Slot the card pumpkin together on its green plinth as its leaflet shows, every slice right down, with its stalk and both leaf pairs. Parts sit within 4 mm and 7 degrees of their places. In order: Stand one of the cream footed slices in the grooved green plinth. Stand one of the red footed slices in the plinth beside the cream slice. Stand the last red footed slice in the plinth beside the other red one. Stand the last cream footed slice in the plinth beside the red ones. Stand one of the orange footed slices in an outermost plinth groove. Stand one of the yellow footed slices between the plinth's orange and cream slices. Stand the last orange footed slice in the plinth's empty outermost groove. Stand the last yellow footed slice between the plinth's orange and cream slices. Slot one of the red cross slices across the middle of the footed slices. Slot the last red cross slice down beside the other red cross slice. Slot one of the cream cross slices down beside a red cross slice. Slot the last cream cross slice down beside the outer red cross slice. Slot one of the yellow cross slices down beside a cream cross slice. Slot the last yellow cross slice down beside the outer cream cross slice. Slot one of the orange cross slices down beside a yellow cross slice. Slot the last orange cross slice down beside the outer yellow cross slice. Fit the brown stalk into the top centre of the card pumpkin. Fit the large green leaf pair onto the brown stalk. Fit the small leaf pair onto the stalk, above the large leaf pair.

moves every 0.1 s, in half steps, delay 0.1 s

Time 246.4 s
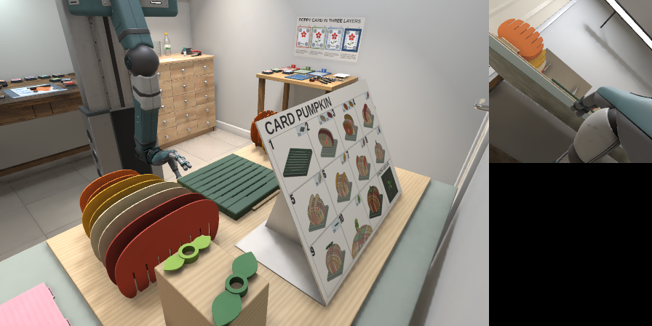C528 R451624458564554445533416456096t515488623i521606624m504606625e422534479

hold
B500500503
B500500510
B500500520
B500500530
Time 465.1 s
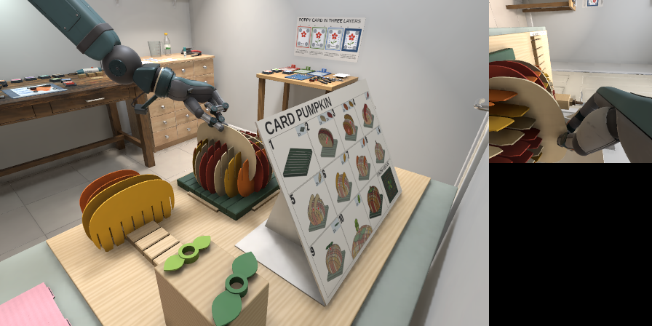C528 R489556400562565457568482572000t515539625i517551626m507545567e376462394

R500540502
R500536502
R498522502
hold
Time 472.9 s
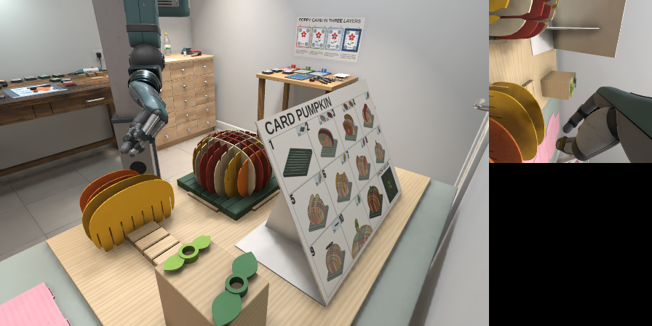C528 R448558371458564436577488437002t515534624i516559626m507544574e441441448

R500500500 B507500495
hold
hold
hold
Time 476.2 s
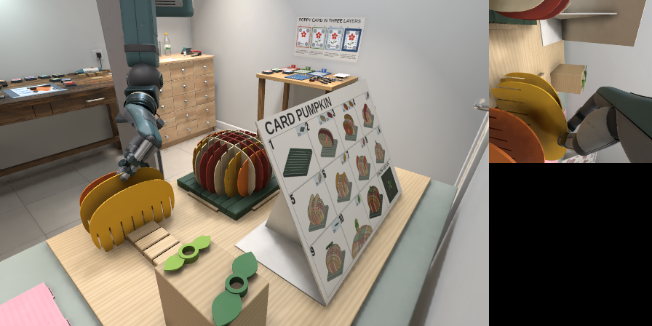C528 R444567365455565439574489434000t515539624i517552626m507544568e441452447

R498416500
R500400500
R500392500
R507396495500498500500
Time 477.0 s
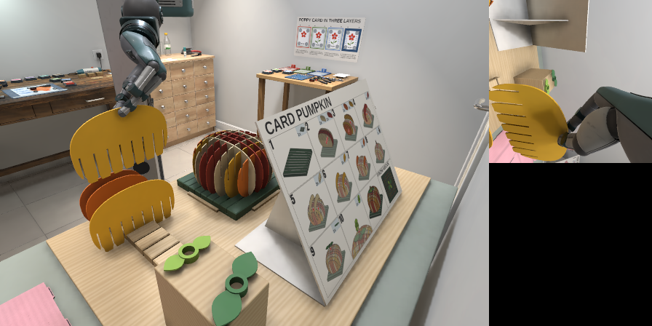C528 R454534359458565436578489438000t515539624i517552626m507544567e444424453

R570500457500490498500
R550500470
R528500486500496500500
hold
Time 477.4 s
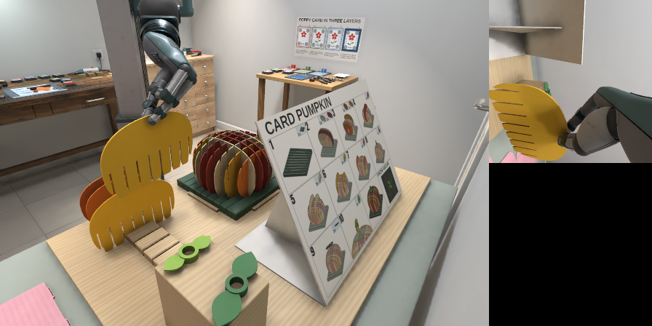C528 R467534350463566434581489443000t515539624i517552626m507544567e450430452

hold
hold
hold
R502500500
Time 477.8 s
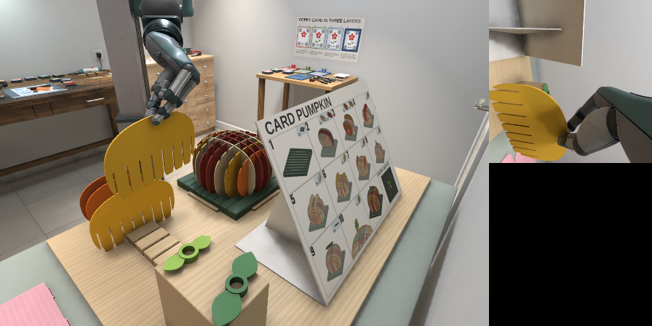C528 R468534350463565434581489443000t515539624i517552626m507544567e451431452

R502500500
R502500500
hold
hold
Rt502506498m500500499
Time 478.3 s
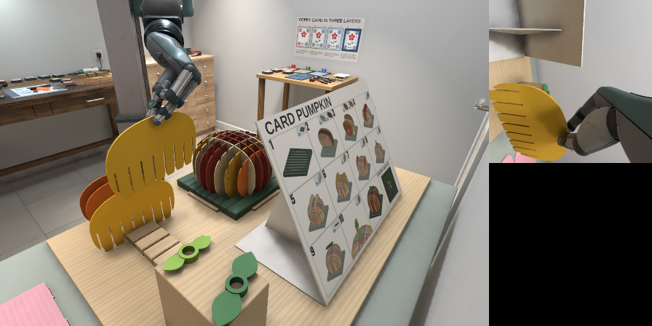C528 R468535350463566434582489443000t515539624i517552626m507544567e451431452

B497500503
B492500508
B486500514
B480500519
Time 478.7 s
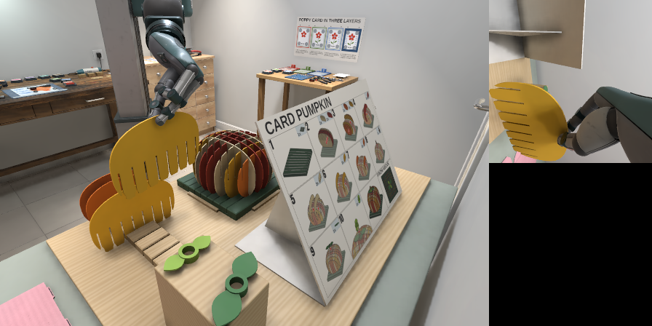C528 R470535351465565433583489445000t516540624i517552626m507544566e449431452

B474499524
R500500500 B469499529
B463499533
R500500500 B458499538
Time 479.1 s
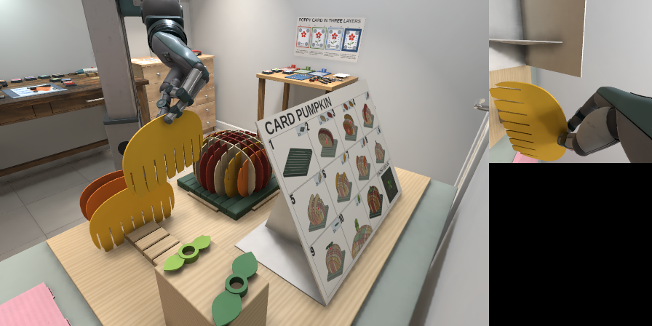C528 R472535352470565431587489451000t516540624i517552626m507544566e445431452

B454498545
B449498550
R502500502500500500500 B445497552
B441497556
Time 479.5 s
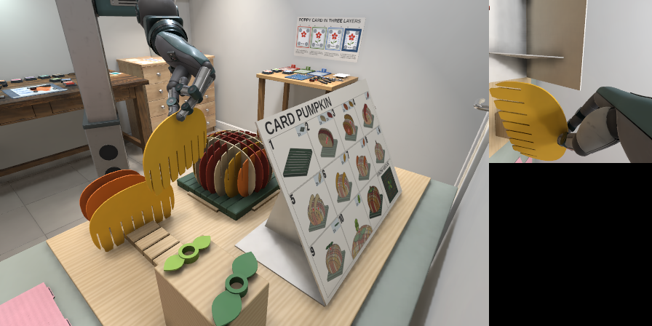C528 R477535356481565427593489466000t516539624i517552626m507544566e433431450

B438497559
B435496562
B432496566
B430496566
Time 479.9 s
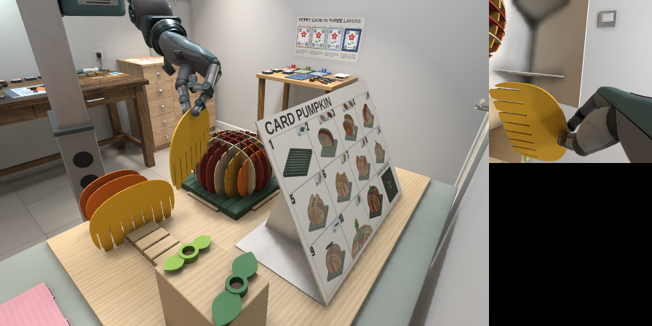C528 R481534361494566425598489482000t516540624i517552626m507544566e424431447

R500500498 B429495568
B427495571
R502500500 B426495569
B426495570
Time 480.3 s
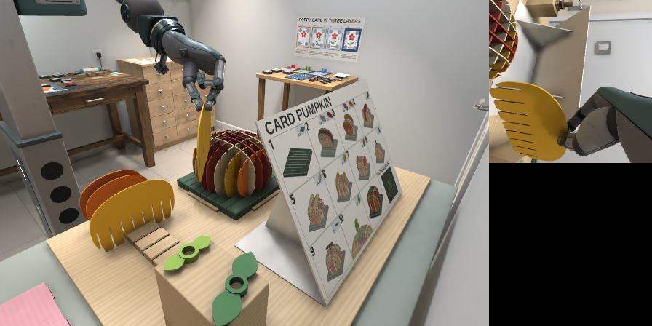C528 R485534368509565425599489503000t516539624i517552626m507544566e412431440

B427495571
B427495569
B429495568
B430495567
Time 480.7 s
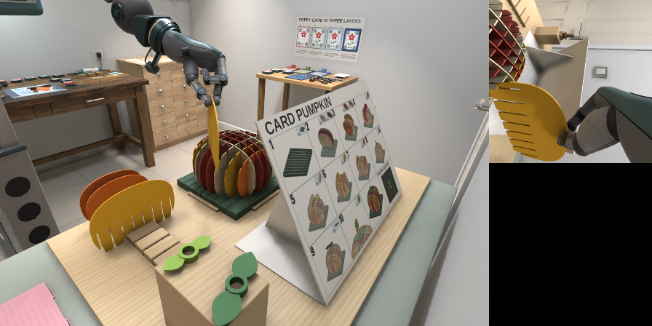C528 R487534376525566429596489524000t516539624i517552626m507544566e400431430

B432495564
B434496561
B437496558
B441496556
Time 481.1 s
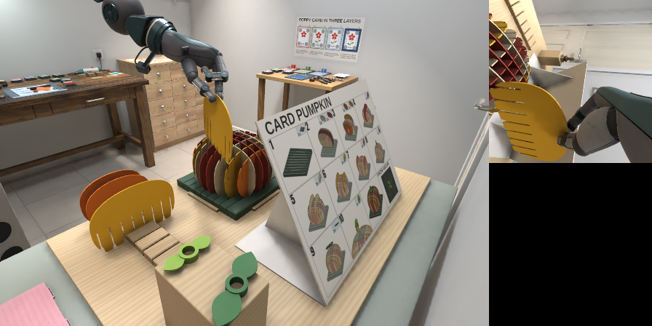C528 R488534382539566435590489542000t516539624i517552626m507544566e392431419

B445496553
B449497547
R500500500 B453497542
B458498537
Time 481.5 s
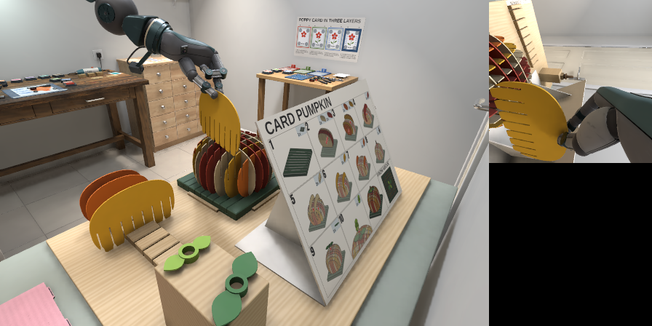C528 R487534389549566442582489556000t516539624i517552626m507544566e386431410

B464498532
B469498526
B474499521
R500500500 B480499514
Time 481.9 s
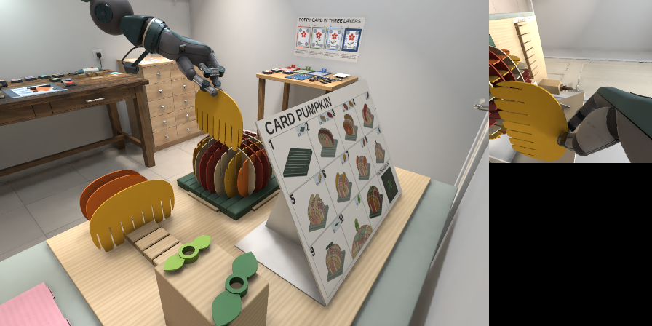C528 R487534394555566448575489565000t516540624i517552626m507544566e384431403

R501500496 B485499510
R500500500 B491499506
hold
hold
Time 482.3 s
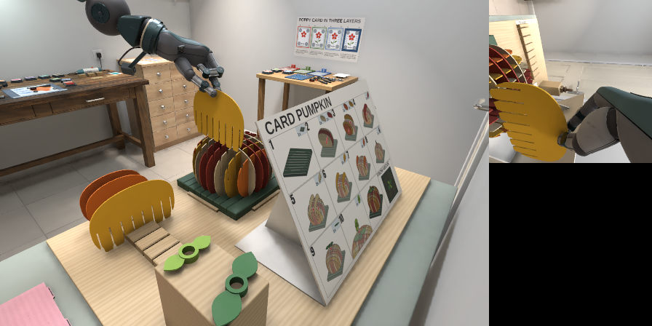C528 R486534392556566449574489567000t516539624i517552626m507544566e383431398

hold
hold
hold
hold
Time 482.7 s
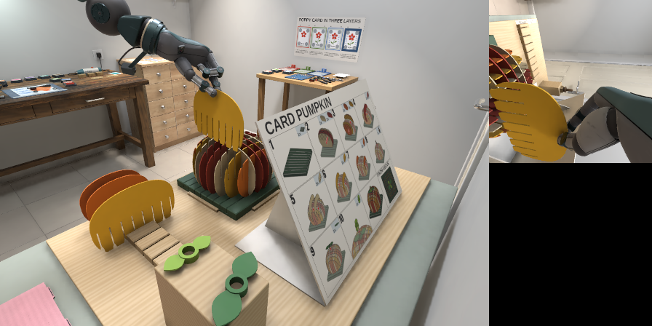C528 R486534392556566449574489567000t516539624i517552626m507544566e383431398

hold
hold
hold
R502500502
R512500516500498500500
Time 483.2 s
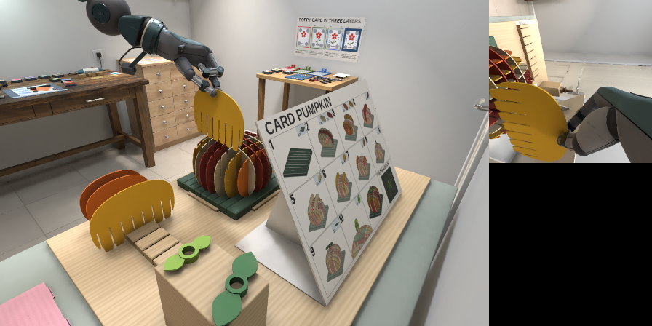C528 R486534393556566449574489567000t516539624i517552626m507544566e383431398

R524502533500494498500
R539504554500492498500
R551504571501490496500
R554504578503490496500
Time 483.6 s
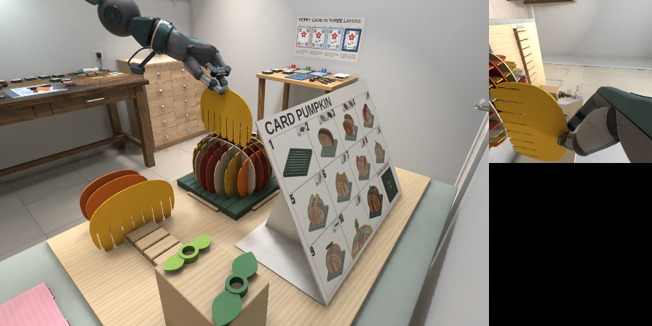C528 R492535400558565451571488569000t516539624i517552626m507544566e384434401

R550506575503490496500
R539510558500492498500
R523516537500494498500
R511512520
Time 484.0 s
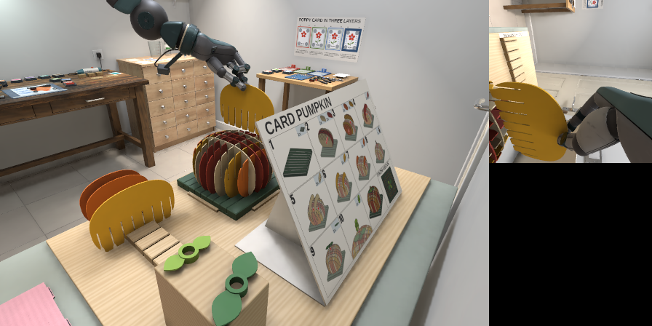C528 R503537415563564456566486574000t516540624i517552626m507544566e386447408

hold
hold
hold
R500512502
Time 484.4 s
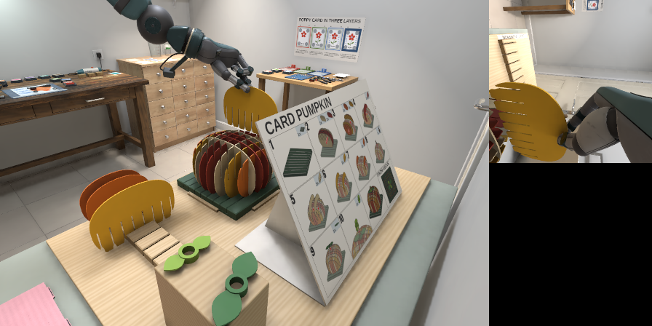C528 R504538417563564457565486574000t516539624i517552626m507544566e386448408

R500526502
R498540502
R500548500
R498554500
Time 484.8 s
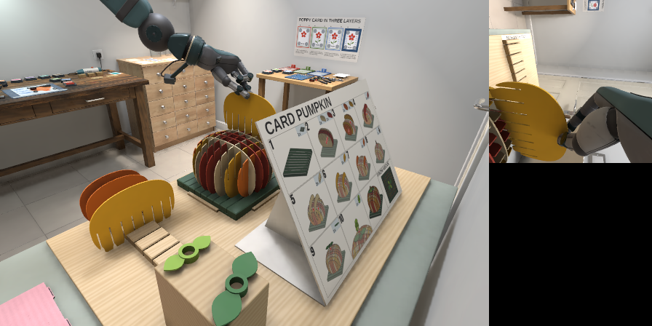C528 R504543417563564457565486575000t516540624i517552626m507544566e387453408

R498552500
R500548500
R500542500
R498524500
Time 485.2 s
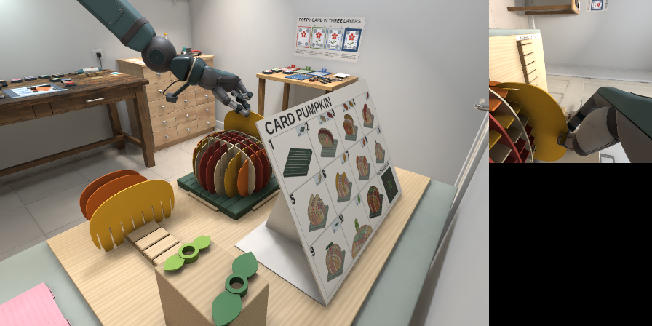C528 R504556417563564457565486574000t516540624i517552626m507544566e386467408

hold
hold
hold
hold
hold
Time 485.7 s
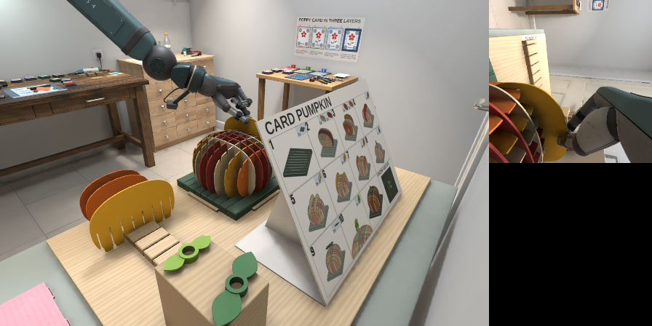C528 R503558417563564457565486574000t516539624i517552626m507544566e386468408

R500498498
hold
hold
hold
R500516500
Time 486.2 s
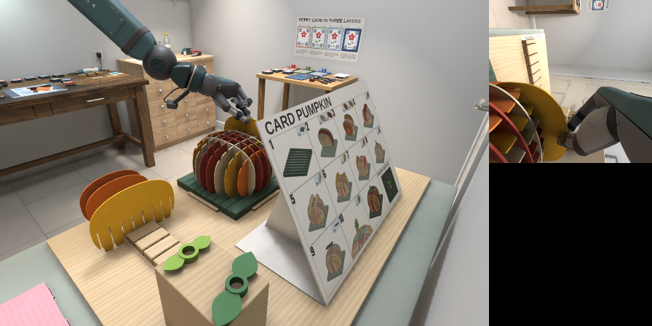C528 R503557417563564457565486574000t516539624i517552626m507544566e386468408

R498530500
R498534500t500506498
R500528500
R500518500
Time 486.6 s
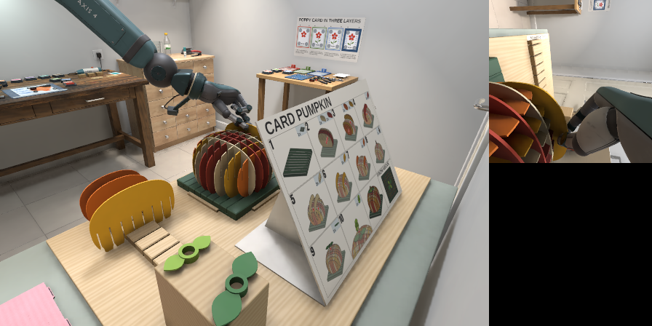C528 R503562417563564457565486574000t516540624i517552626m507544566e385474408

hold
hold
hold
Rt500503499i500497499
Rt500501500i500500501
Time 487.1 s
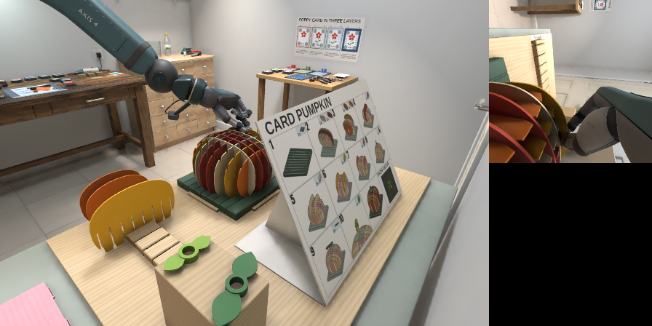C528 R503565417563564457565486574000t515540624i517552626m507544566e385477408

Rt500498500i500502500
Rt500496500i500503500
Ri499504500
Ri499504500
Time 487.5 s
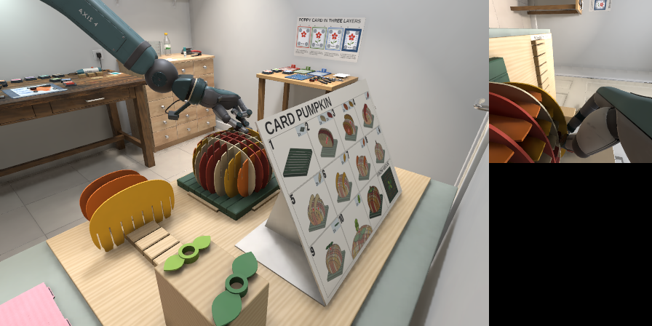C528 R503565417563564457565486574000t515537624i517553626m507544566e385477408

Ri500505499
Rt501498500i500506499
Ri500504499
Ri500502500
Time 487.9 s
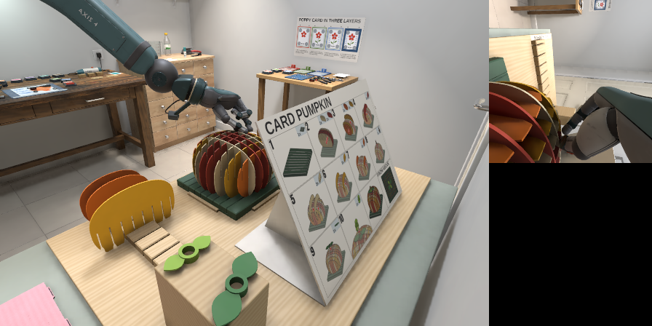C528 R503565417563564457565486574000t515536624i517558625m507544566e385477408

R498492500t501497500
R498474500t501496500
R488468486500502500500i499502500m500500502
R467478463500504500500t500500501m500501504
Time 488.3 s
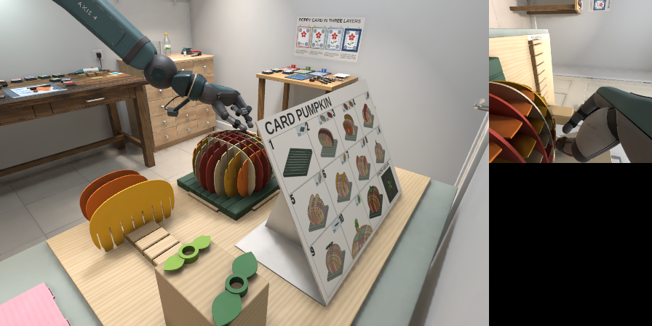C528 R503561416564564457565486574003t516533624i517558625m507544566e385473408

R445488442500508500500
R433492428500510502500m499501503
R428494422500510502500
R426496417498512502500m500500502
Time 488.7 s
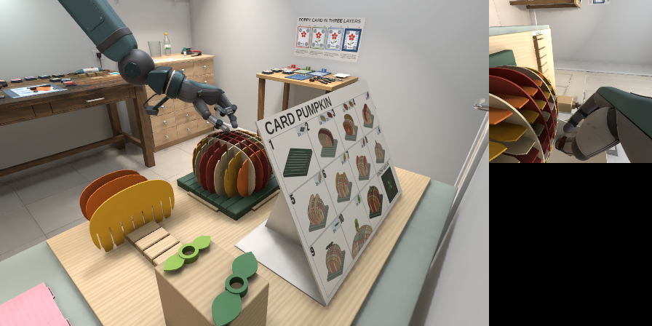C528 R491558404561564453570486570004t516533625i516560625m506545571e387457404

R428496420498512502500
R430496420500512502500m500500502
R437496429500512502500
R453498445500510502500m500499501
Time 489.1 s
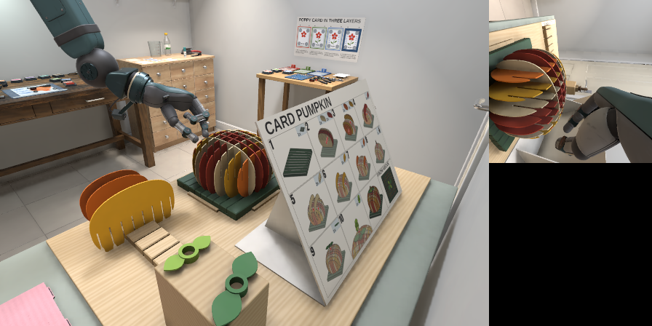C528 R474557386555564447576487563004t516534625i516560625m506545573e386445395

R471500464m500499501
R487500480
hold
hold
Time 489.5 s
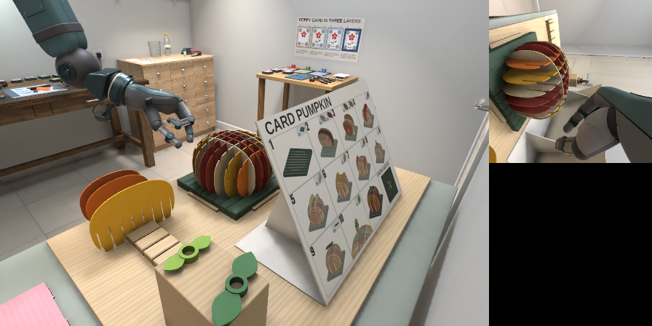C528 R470557381553564445578487561003t516534625i516560625m506544574e386443393

R500500498500500500500
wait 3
R500500498
hold
R500500500
hold
B500500500
R500500500 B503500497
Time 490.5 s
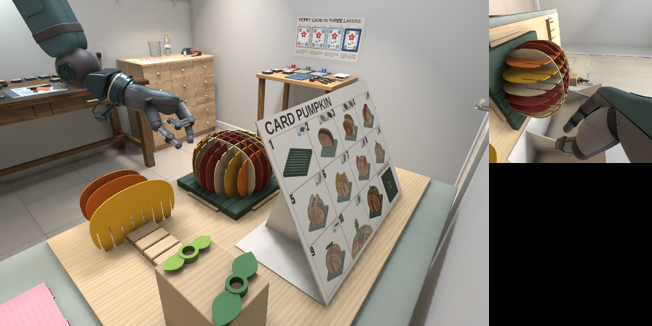C528 R470557381553564445578488561003t516534625i516560625m506544574e386443392

B508500492
B513500488
B519500486
B525500481
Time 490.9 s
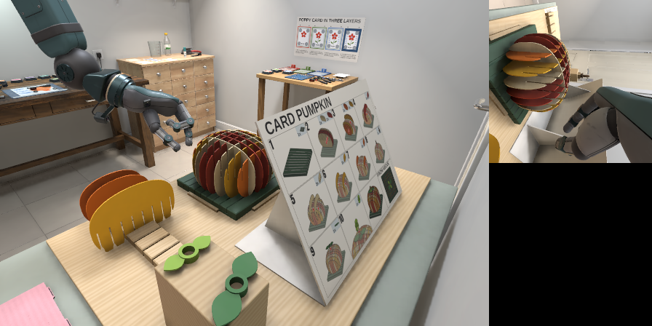C528 R470557378551564443581488558003t516534625i516560625m506544574e386443393

B531500478
R500500500 B536500474
B541500468
B546500462
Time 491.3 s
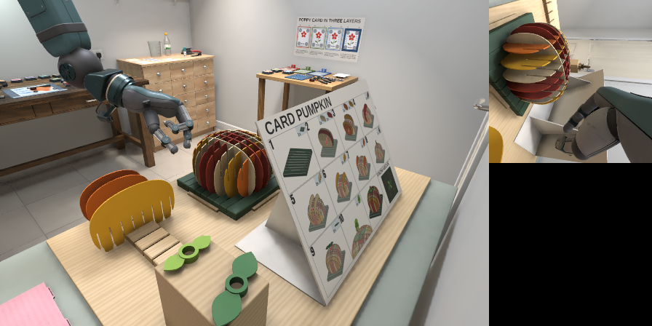C528 R470557375544564437587488548003t516534625i516560625m506544574e388443400

B550499456
R500500500 B554499449
B558499445
R500500498500500500500 B562498440
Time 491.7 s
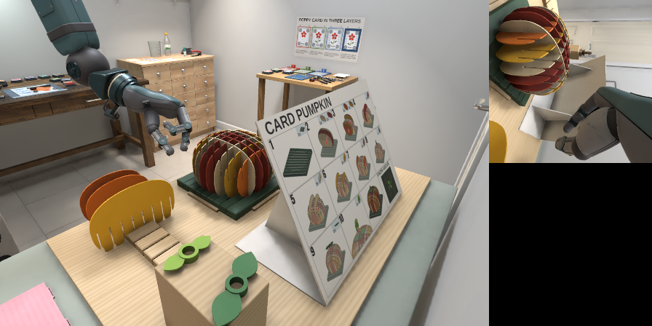C528 R469557372535564432592488536003t516534625i516560625m506544574e391443407

B565498434
B567497432
B569497429
B571496427
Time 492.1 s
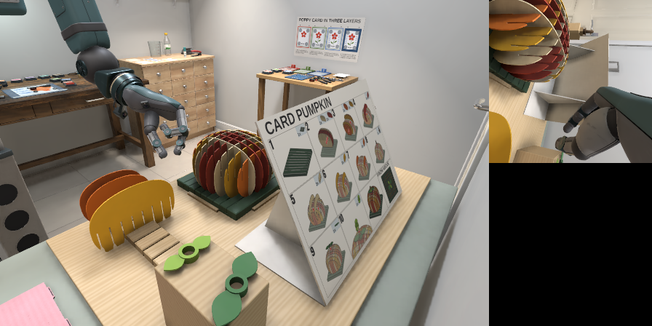C528 R466557368521564426598488517003t516534625i516560625m506544574e397443417

B572496425
B573495424
B574495424
B574495425
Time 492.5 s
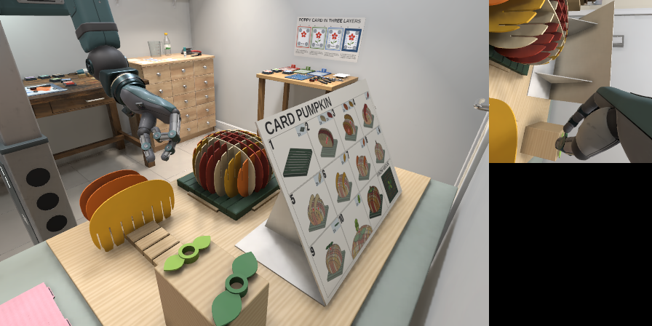C528 R461557363502564423599488492003t516534625i516560625m506544574e407443429

B574495426
B572495427
B571495429
B568495431
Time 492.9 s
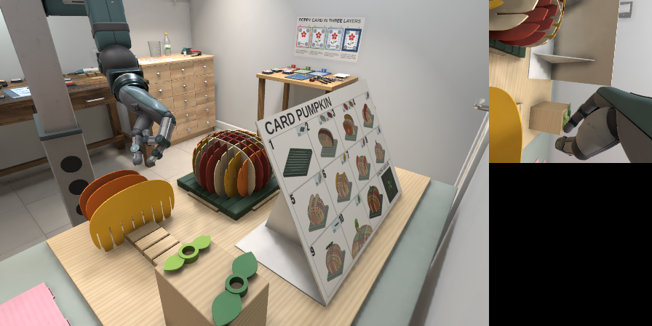C528 R456557360485564425595488470003t516534625i516560625m506544574e418443436

B567496433
B564496437
B561496439
B557496442
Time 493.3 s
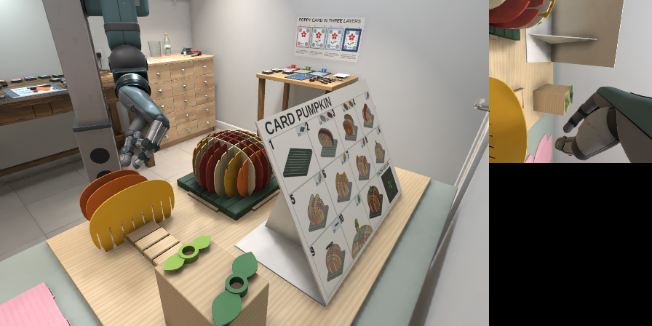C528 R451557358470564430587488452003t516534625i516560625m506544574e429443440

B552497448
B548497453
R500500500 B544498457
B539498462
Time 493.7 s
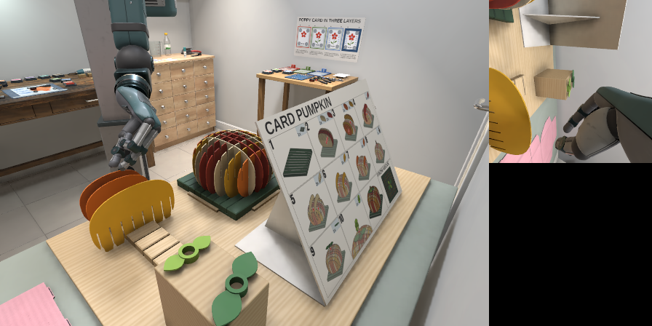C528 R447557357461564434579488440003t516534625i516560625m506544574e436443441

B534498467
B529498472
B523499480
R500500500 B517499486
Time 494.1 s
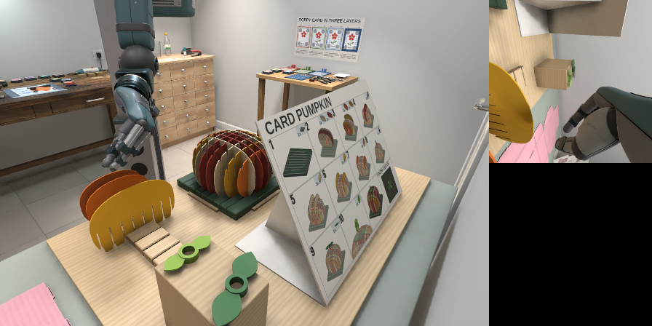C528 R445557356454564439573488433003t516534625i516560625m506544574e442443441

R502500500 B512499491
B506499494
hold
hold
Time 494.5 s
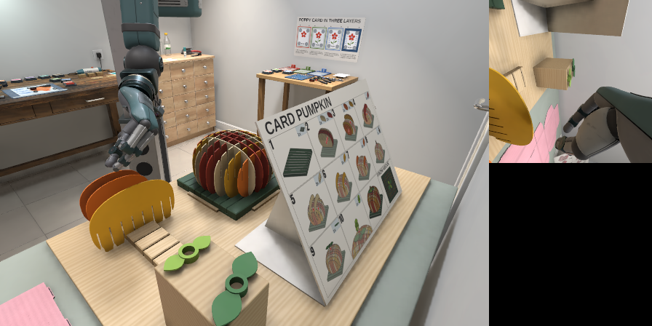C528 R446557357453564439572488431003t516534625i516560625m506544574e445443442

hold
hold
hold
hold
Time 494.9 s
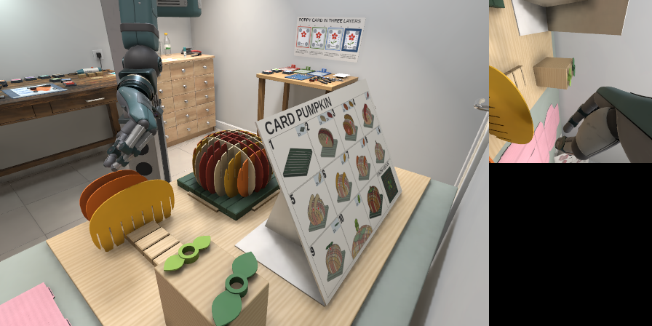C528 R445557356453564440571488431003t516534625i516560625m506544574e445443442

hold
hold
hold
R509514509500498500500
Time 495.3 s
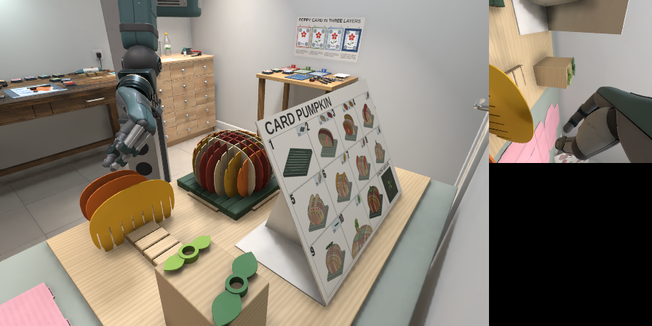C528 R445557356453564440571488431003t516534625i516560625m506544574e445443442

R518530517502496500500
R522546519502496502500
R520556515502496502500
R513554510
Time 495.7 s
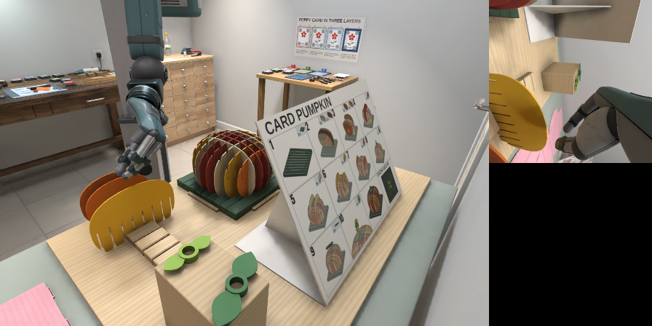C528 R448565360454565439573489433003t516534625i516560625m506544574e447447441

R505542505
R502522502
R502506502500500500500
hold
